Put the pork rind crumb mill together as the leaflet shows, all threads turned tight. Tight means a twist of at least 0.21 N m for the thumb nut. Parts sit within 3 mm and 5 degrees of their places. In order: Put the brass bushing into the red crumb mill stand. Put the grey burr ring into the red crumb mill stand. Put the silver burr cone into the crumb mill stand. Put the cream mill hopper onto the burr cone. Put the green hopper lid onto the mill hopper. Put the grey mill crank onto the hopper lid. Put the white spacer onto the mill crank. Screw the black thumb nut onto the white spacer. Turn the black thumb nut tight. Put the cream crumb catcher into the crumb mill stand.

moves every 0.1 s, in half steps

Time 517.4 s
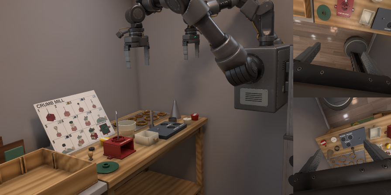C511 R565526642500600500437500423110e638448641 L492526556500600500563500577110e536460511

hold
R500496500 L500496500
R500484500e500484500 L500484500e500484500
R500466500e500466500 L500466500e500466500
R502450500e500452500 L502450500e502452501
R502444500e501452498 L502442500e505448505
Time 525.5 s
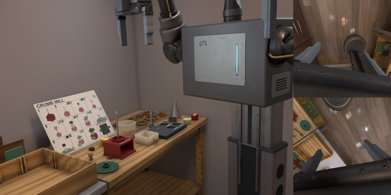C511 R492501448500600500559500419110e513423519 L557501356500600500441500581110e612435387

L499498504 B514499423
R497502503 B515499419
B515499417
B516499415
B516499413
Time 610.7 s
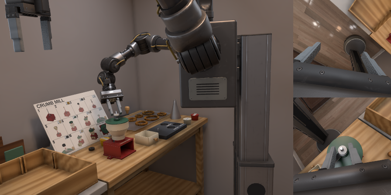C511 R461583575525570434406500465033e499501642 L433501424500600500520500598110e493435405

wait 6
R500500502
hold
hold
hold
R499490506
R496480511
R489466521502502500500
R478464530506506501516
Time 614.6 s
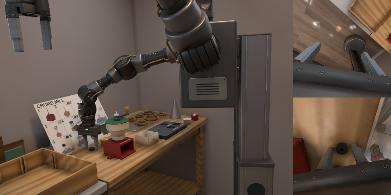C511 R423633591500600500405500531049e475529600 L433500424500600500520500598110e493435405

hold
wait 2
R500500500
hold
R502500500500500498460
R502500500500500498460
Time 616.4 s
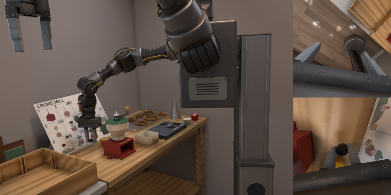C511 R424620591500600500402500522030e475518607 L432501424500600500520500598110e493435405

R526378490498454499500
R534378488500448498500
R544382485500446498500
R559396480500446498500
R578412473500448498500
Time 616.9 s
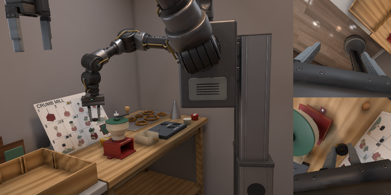C511 R433591588500600499402500480030e481494617 L433501424500600500520500598110e493435405

R593428468500448498500
R599440466500450498500
R587452469500456498500
R564464477500468500500
R538480485500482500500
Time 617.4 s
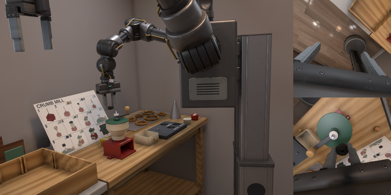C511 R454577581499600500416499445030e488481625 L433500424500600500520500598110e493435405

R517492494500492498500
hold
hold
hold
R514502490
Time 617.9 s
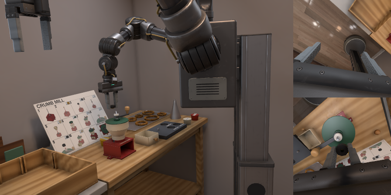C511 R456576580500600499418500442030e489480625 L433501424500600500520500598110e493435405

R526504479500500502500e499494494
R526508479
R517510486
R509512494
R504512499
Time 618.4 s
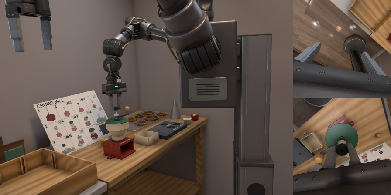C511 R461578576499600500418499442030e488480624 L433501424500600500520500598110e493435405

hold
R500504502
R498500500
hold
R500502498
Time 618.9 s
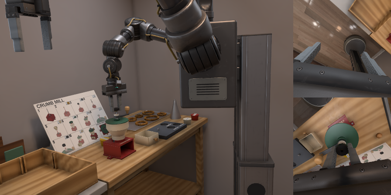C511 R460579577499600499418499442030e488481624 L433500424500600500520500598110e493435405

hold
R502504500
R500506500
hold
R500502500
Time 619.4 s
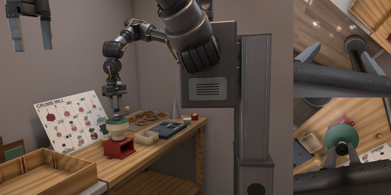C511 R461580576499600500418499442030e488482624 L433501424500600500520500598110e493435405

hold
hold
R500506502
R500512502502508500500
R500512502501546498500
R500506500500588500500
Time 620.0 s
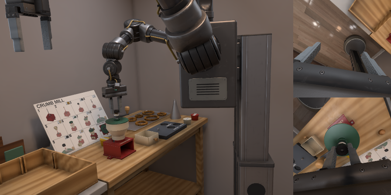C511 R461582577500600500409500458030e487483624 L433500424500600500520500598110e493435405

R500502502500616500500
R500502502500622500500e499512504
R500502502500624500500
R500502502500624500500
R500502502500624500500
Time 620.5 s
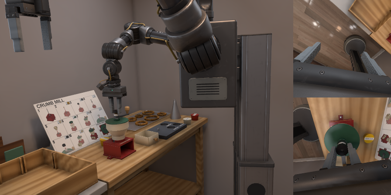C511 R460582577500600500417500555030e487487625 L433501424500600500520500598110e493435405

R500502502500624500500e501510506
R500502502500622500500
R500502502500624500500
R500502502500624500500e500496498
R500502502500624500500
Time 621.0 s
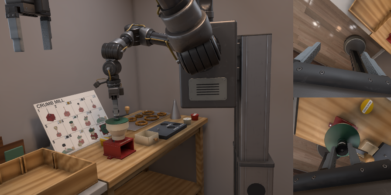C511 R460582577500600500505500600030e487489626 L433500424500600500520500598110e493435405

R500502502500622500500e500496498
R500502502500624500500
R500502502500622500500
R500502500500622500500e499494496
R500502500500622500500
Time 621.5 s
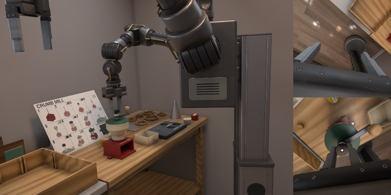C511 R460582577500600500588500547030e487489626 L433500424500600500520500598110e493435405

R500502500500624500500e499494496
R500502500500622500500
R500502500500622500500
R500502500500622500500e499494496
R500502500500622500500
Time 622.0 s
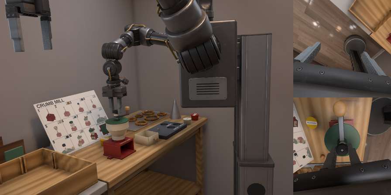C511 R461582577500600500586500448030e487489626 L433500424500600500520500598110e493435405

R500502500500622500500e499494496
R500500500500622500500
R500500500500622500500
R500500500500614500500
R500500500500576500500
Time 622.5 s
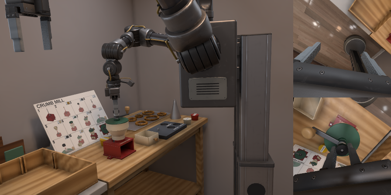C511 R461582577500600500504500400030e487490627 L433501424500600500520500598110e493435405

R498500500500534500500
hold
hold
R499500502500500500500
R500500502500500500511
hold
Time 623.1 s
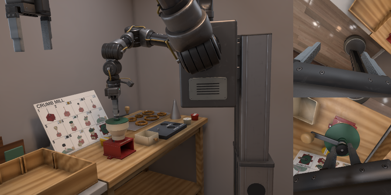C511 R461582577500600500497500400030e487491627 L433500424500600500520500598110e493435405

hold
R500500500
R500500500500476500500e498492492
R500500498500434500500
R500500500500396500500
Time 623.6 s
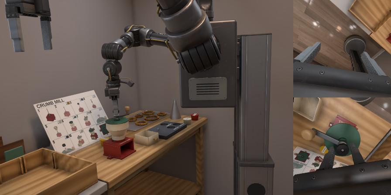C511 R460582577500600500515500401041e487490626 L433501424500600500520500598110e493435405

R500500500500382500500e498488492
R500500500500380500500
R500500500500380500500
R502500501500382500500e501486494
R500498500500380500500
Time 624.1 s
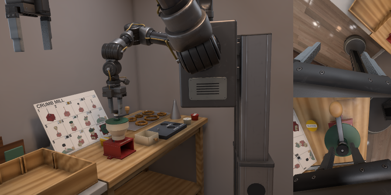C511 R461582577500600500591500459041e487487625 L433501424500600500520500598110e493435405

R500498498500380500500
R500500500500380500500e501484496
R500500500500380500500
R500500502500380500500
R502500500500382500500
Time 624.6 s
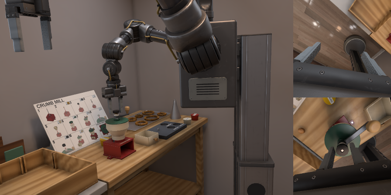C511 R460582577500600500583500556041e487484624 L433501424500600500520500598110e493435405

R500500500500382500500e501484494
R500500500500380500500
R500498500500380500500
R500500500500380500500e501486494
R500500500500380500500
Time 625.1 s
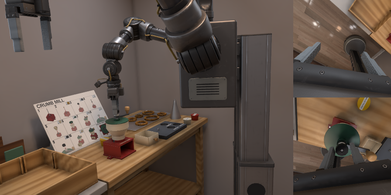C511 R461582577500600500498500600041e487481622 L433501424500600500520500598110e493435405

R500500500500380500500
R500498500500380500500e500484492
R500500500500382500500
R500500500500382500500e500498500
R500500500500382498500
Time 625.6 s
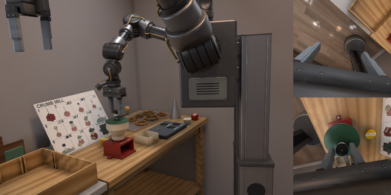C511 R460582577500600501414499551041e487478620 L433501424500600500520500598110e493435405

R500500502500380498500
R500500502500380500500
R502500500498380500500e502500501
R500498498500380500500e502510508
R500500500500382500500
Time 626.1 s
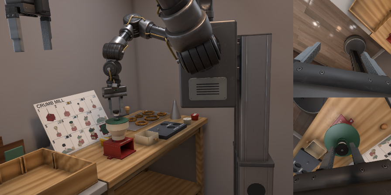C511 R461582577500600500411500454041e487478620 L433501424500600500520500598110e493435405

R500500502500406500500
R500500500500448500500
hold
hold
hold
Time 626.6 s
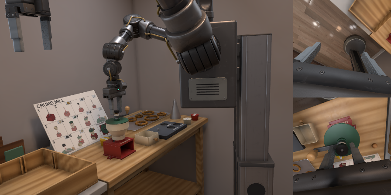C511 R460582577500600500439500421041e487478620 L433501424500600500520500598110e493435405

R500500502500500500460
hold
hold
hold
hold
hold
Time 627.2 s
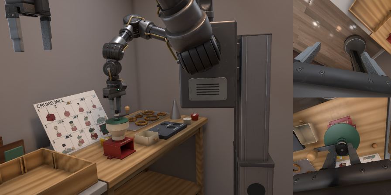C511 R460582577500600500439500421030e487478621 L433501424500600500520500598110e493435405

R500500500500526500500
R500500500500570500500
R500500500500606500500
R500500500500620500500e499510506
R500500500500624500500
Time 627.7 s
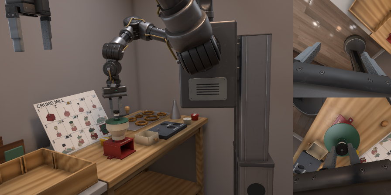C511 R460582577500600500402500479030e487480622 L433500424500600500520500598110e493435405

R500498500500626500500
R500498500500624500500
R500498500500624500500e499512504
R500498500500624500500
R500498500500624500500
